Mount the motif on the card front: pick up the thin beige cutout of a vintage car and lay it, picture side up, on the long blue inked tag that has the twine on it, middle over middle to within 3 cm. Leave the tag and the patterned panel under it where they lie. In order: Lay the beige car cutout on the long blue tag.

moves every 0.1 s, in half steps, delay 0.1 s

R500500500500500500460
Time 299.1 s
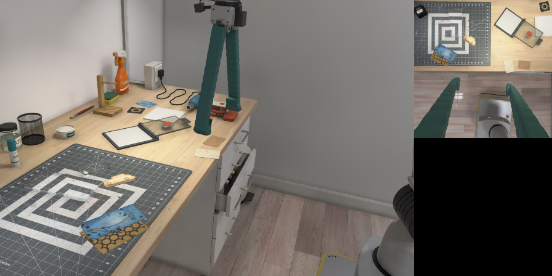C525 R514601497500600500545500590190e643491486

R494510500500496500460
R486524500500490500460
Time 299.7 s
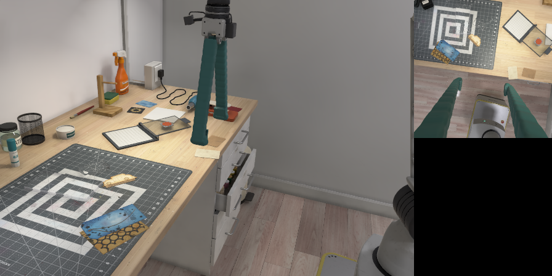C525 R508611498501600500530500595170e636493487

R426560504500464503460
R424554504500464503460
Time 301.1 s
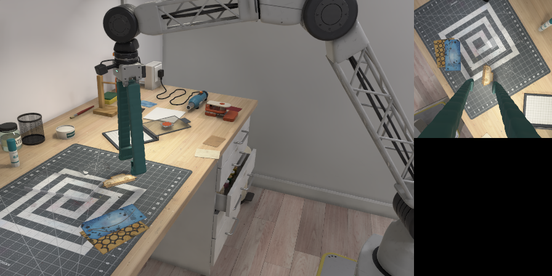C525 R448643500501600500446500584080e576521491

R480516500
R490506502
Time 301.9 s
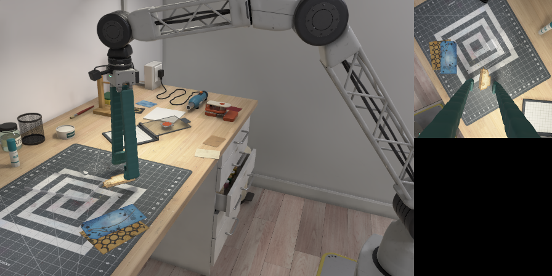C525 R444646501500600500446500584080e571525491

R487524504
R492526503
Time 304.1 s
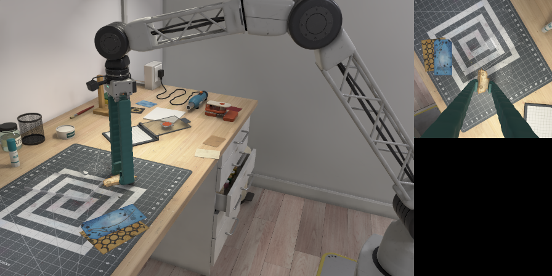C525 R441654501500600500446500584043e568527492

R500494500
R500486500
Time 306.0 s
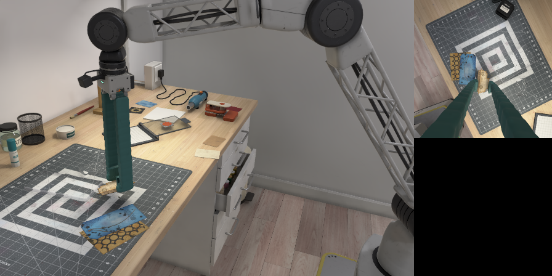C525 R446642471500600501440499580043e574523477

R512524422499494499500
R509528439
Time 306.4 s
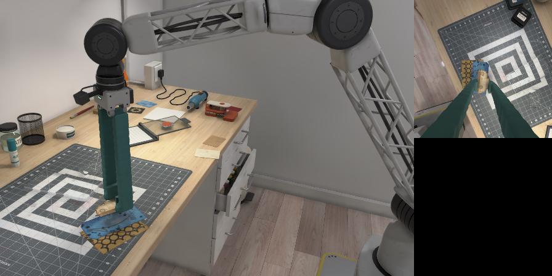C525 R448646454500600501437499578043e575522469

R503526489
R501520496
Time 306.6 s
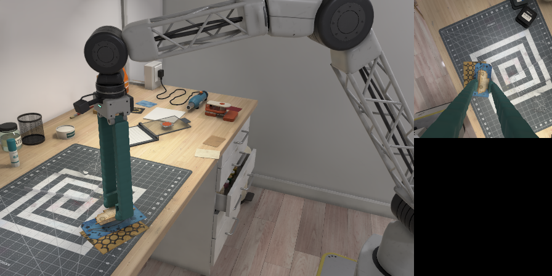C525 R449650451500600501436499577043e574523468

R500512500
R500508500
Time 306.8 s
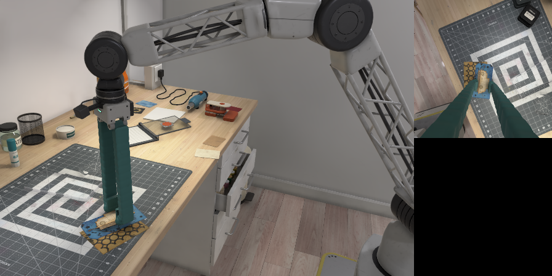C525 R449652451500600501436500577043e574523468

hold
R500500500
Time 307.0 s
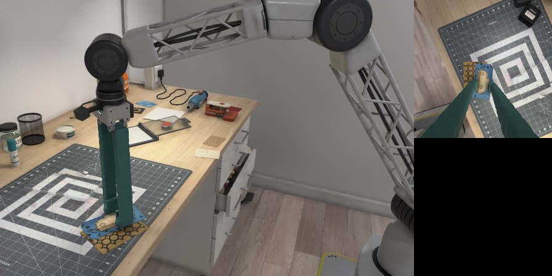C525 R449653451500600500436500577043e574523468

R500500500
hold
R500500500500500500515
hold
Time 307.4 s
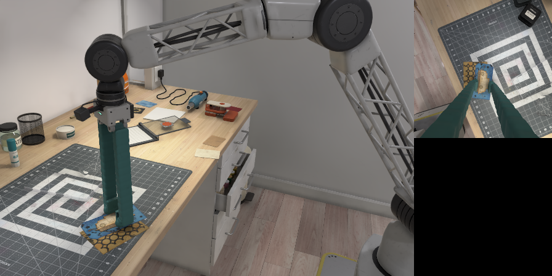C525 R449653451500600500436500577043e574523468

hold
hold
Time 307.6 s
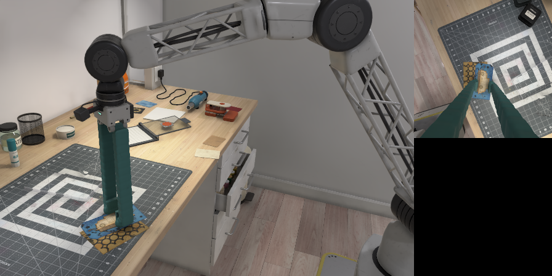C525 R449653451500600500436500577044e574523468

hold
hold
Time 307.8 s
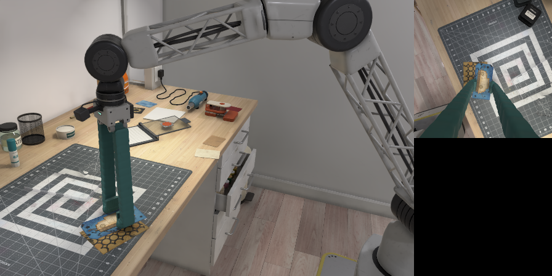C525 R449653451500600500436500577058e574523468

R501498501
R501488501
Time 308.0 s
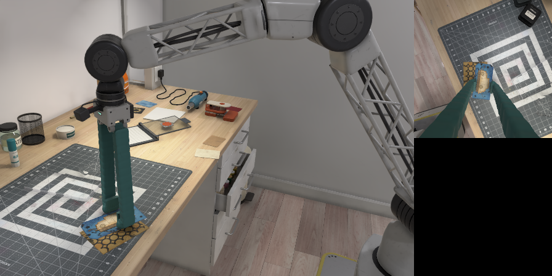C525 R449653451500600500436500577058e574523468

R500476500500500500522
R500454500
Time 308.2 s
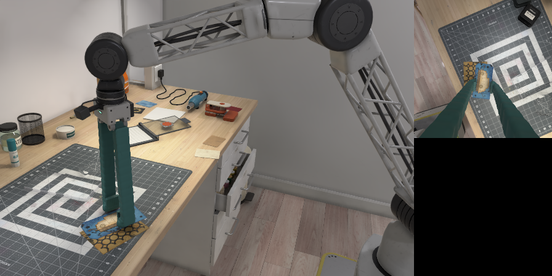C525 R449651451500600500436500577058e574523468

R500436500
R500414500
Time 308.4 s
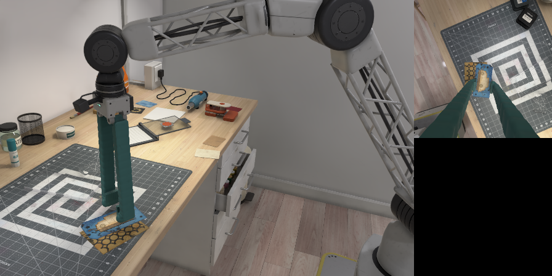C525 R449646451500600500436500577058e575522468

R500408500
R503416500
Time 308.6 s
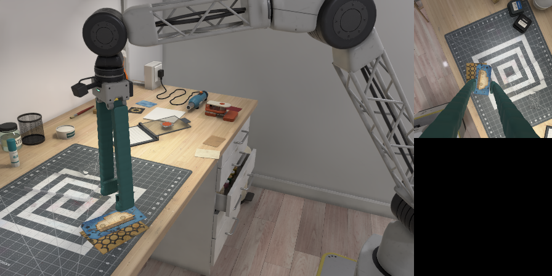C525 R449637451500600500436500577064e576522468

R503436500
R501464501
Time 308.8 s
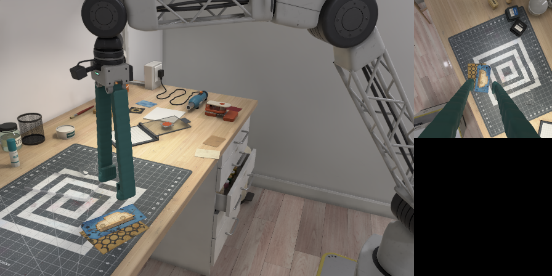C525 R449628451500600500436500577080e577521469

hold
hold
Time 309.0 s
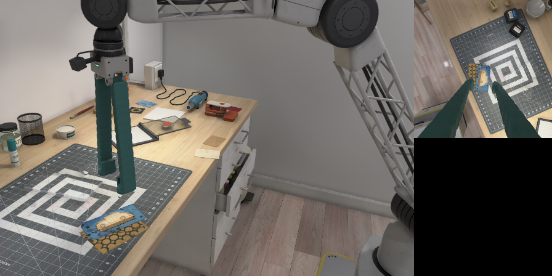C525 R449625451500600500436500577080e577521469

hold
hold
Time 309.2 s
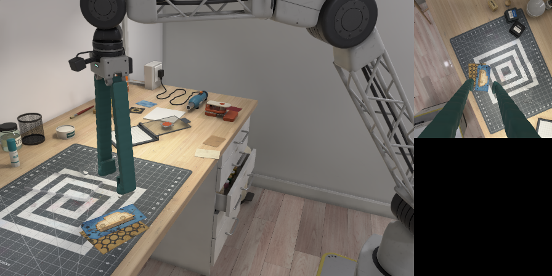C525 R449626451500600500436500577080e576521469

hold
hold
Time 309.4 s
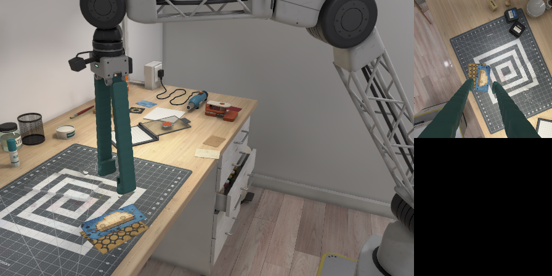C525 R449626451500600500436500577080e576521469

hold
hold
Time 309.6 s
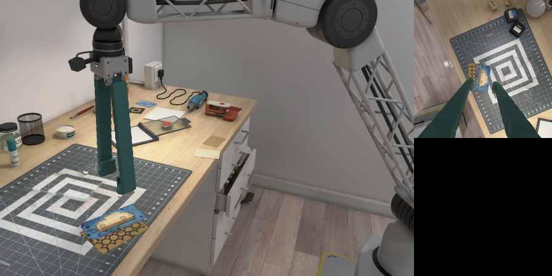C525 R449626451500600500436500577080e576521469

hold
hold
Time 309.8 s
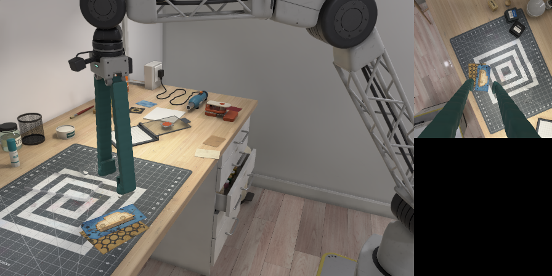C525 R449626451500600500436500577080e576521469

done
